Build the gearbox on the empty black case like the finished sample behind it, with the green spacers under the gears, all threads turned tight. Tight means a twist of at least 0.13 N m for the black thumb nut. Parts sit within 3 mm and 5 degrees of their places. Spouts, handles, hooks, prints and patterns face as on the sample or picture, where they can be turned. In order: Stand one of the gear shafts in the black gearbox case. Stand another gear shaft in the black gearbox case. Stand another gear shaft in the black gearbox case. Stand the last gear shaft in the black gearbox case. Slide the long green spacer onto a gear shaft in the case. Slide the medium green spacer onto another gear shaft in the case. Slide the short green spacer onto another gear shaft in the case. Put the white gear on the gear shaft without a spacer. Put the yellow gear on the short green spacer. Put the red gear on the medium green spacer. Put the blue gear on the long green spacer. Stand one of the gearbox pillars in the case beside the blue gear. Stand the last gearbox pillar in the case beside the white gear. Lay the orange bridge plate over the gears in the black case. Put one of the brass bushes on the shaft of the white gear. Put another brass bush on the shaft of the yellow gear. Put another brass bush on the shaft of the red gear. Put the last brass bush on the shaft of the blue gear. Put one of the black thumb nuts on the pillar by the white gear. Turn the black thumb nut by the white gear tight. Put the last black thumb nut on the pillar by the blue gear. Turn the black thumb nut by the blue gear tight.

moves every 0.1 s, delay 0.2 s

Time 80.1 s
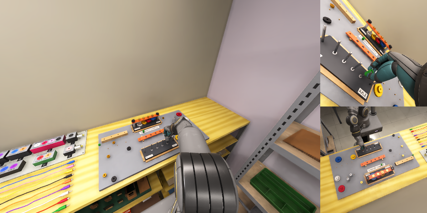C533 R512637363500600500457500590007t512529605i520548606m506549605e518551272

R500513501
hold
hold
hold
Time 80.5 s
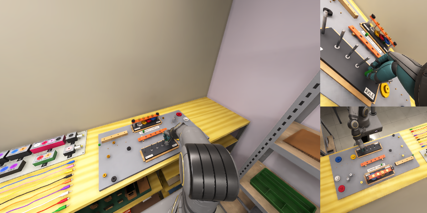C533 R512641363500600500457500590007t512529605i520548606m506549605e520551276

Rt502506499i500497499m499498499
Rt501502500i500499500m500499500
Rt500499500i500501500m500501500
Rt500499500i499502500
Rt500498500i499502500m500502500
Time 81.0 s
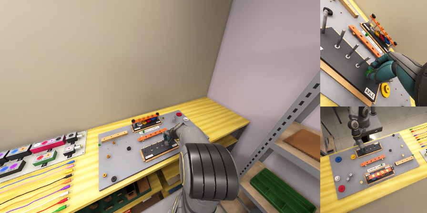C533 R512641363500600500457500590008t512528605i520549606m505550606e520551276

Rt500498500i500503500m500503500
Rt500495500i500507500m500506500
Rt500494500i500508500m500507500
Ri500506500m500505500
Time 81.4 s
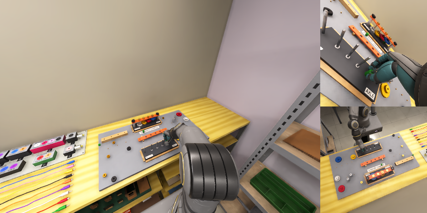C533 R512641363500600500457500590017t512525605i520554606m506554606e520551276

hold
hold
hold
Ri500499500
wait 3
R500498501
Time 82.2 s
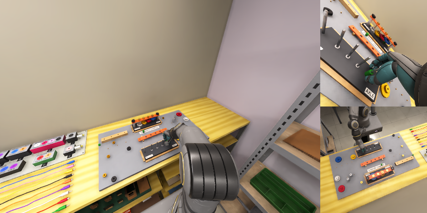C533 R512641363500600500457500590024t512521605i520557606m506558606e520551276

R500489501
R500478501
R499469501500501500500
R498466501500502500500
R497470502500504500500
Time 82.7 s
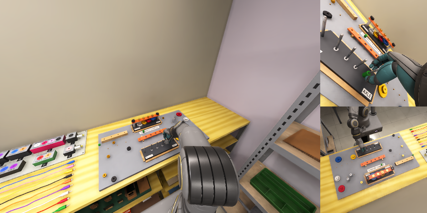C533 R512635363500600500457500590024t512521605i520557606m506558606e518551272

R496477504500506500500
R492486507500510500500
R487493509500514500500e490501499
R483498512500518500500e488502502
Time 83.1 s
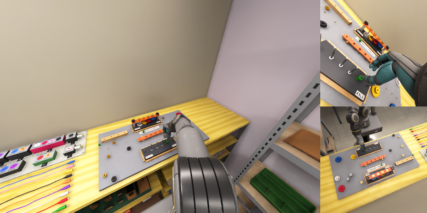C533 R510627364500600500464500593024t512521605i520557606m506558606e515551268

R480500513500521500500
R479502515500523500500
R478503515500524501500
R478504515501524501500
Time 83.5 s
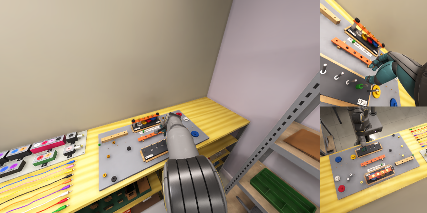C533 R504626368501600500486500599024t512521605i520557606m506558606e510552270

R478505514501524501500e463510510
R477507514500524500500
R478509514500524500500
R478511515500524500500
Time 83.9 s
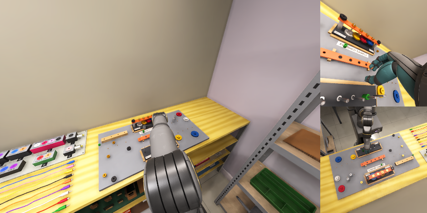C533 R495628374501600500518500598024t512521605i520557606m506558606e499555273

R479510515500524501500
R478510514500524501500
R478509514500523501500
R478509514500523500500
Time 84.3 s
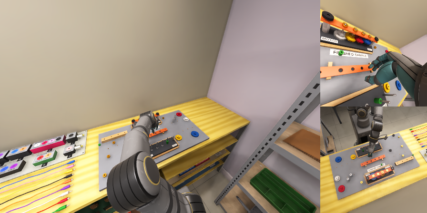C533 R488631379500600500546500589024t512521605i520557606m506558606e482565277

R479509514500523500500
R479509515500523500500
R479508514500524500500
R479508514500524500500
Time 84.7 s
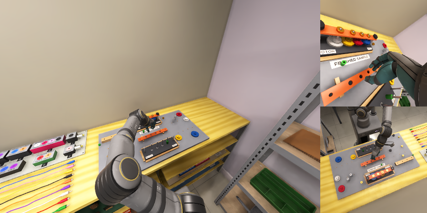C533 R481634384500600500568500573024t512521605i520557606m506558606e472577284

R480508514500523500500
R481508514501522501500
R482508513500520501500
R485506510500517500500
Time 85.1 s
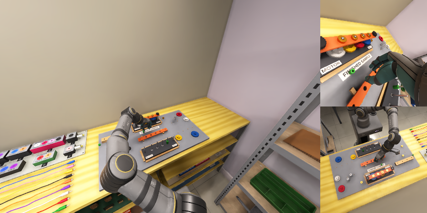C533 R474637388500600500584500554024t512521605i520557606m506558606e468588294

R489505508500513500500
R493505505500509500500
R495505504500506501500
R497504502500504501500
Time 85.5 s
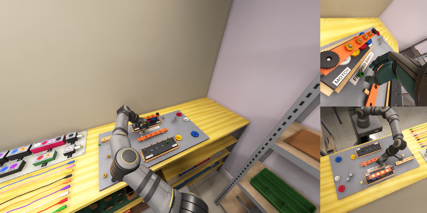C533 R470639391501600500592499538024t512521605i520557606m506558606e469595303

R499502502
hold
hold
hold
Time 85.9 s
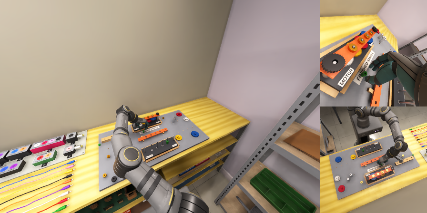C533 R469640391500600500594500535024t512521605i520557606m506558606e470596305

hold
hold
R501499500
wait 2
R502507501
R502514502
R502520502
R501519501
R501513500
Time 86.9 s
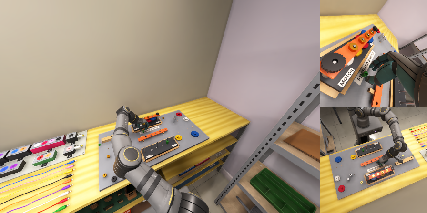C533 R469644392500600500594500535024t512521605i520557606m506558606e469597305

hold
R500502500
hold
hold
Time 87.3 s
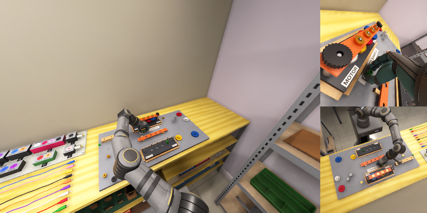C533 R469647392500600500594500535024t512521605i520557606m506558606e469599305

Rt501505500i500495500m500496500
Rt501507500i500493500m500494500
Ri500493499
Rt500506499i500492499m500494499
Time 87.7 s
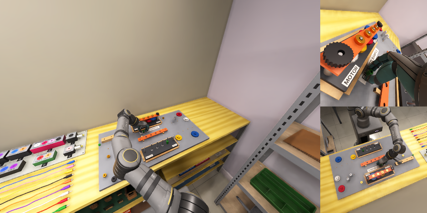C533 R469647392500600500594500535015t513526605i520552606m506554606e469599305

Rt500506500i500493500m500494500
Rt500501500i500499500m500495500
Rt500502499i500499499m500499499
Rt501507497i499497498m500499498
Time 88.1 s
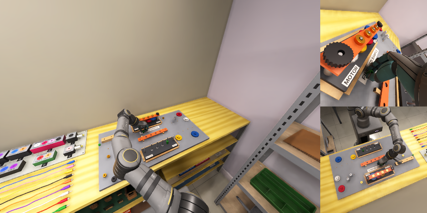C533 R469647392500600500594500535008t513528605i520548606m506549606e469599305

R501498500
R502492500500499499500t500505498i500498499
R503486499500498499500t500504499
R504485497500495500500
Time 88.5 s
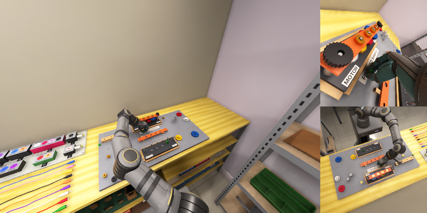C533 R469646392500600500593500536008t513529604i520548605m506550605e469599305

R506487496500493500500i499497499
R509489493500489500500t500505499
R511490491500486500500
R514490488500482500500m499498499
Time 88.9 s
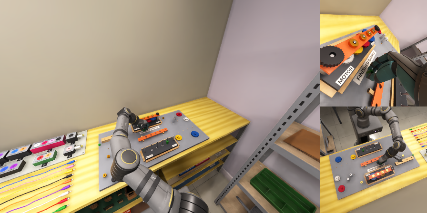C533 R471642390500600500590500544008t513529604i520548605m506550605e468595301

R516489486500480500500t501506498m499497499
R517488484500478500500e506467467
R518488484499477500500m500497499
R518489484499477500500i499496499
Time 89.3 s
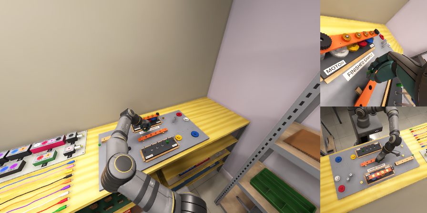C533 R476638386500600500579500562007t513530604i520548605m505550605e467586290

R518489485500477499500
R518489485500478499500
R518489484500478500500
R518489484499478500500
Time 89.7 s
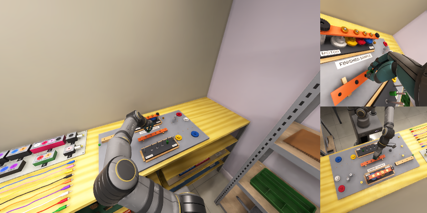C533 R481635380501600500559500581007t513529604i520548605m505550605e473574280

R518490484499477500500
R517490485500477500500
R517489485500477500500
R517489485500477500500
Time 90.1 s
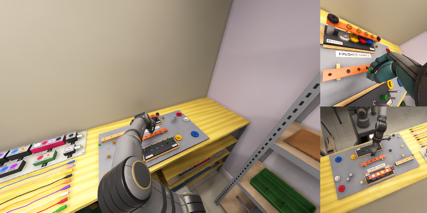C533 R487631375500600500535500594007t513529604i520547605m505550605e485563274

R518489485499477500500
R518491485499477500500
R518492485499478500500
R517493485499479500500
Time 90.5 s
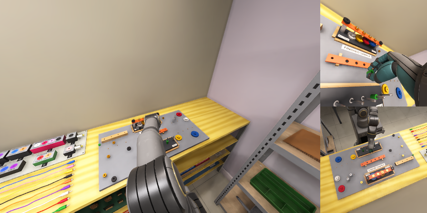C533 R494627368500600500504500600007t513529604i520547605m505550605e501554269

R515493487500480500500
R514494488500481500500
R514496489500482500500
R513497489500483500500
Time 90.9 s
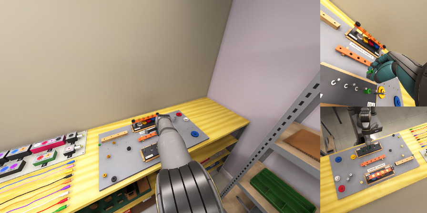C533 R498625364500600500483500599007t513529604i520547605m505550605e510552265

R512499490500485500500
R510499492500487500500
R508501494500490500500t499506498
R506503496499492500500
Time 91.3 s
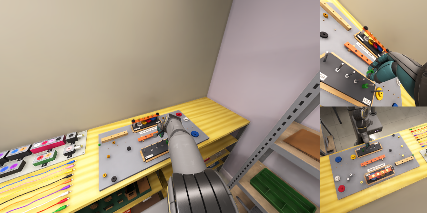C533 R502624360500600500465500594007t513529604i520547605m505550605e514552263

R505506497499494500500
hold
R502503499500498500500
R500501500
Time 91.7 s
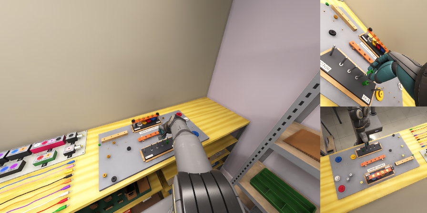C533 R504626359500600500458500591007t512529604i520547605m505550605e515552263

hold
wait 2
Rt501506499
R500500501
hold
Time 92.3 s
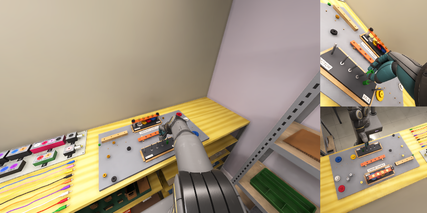C533 R504626358500600500457500590007t512529604i520547605m505550605e515552263

hold
R498504501
R497506501
R497508501
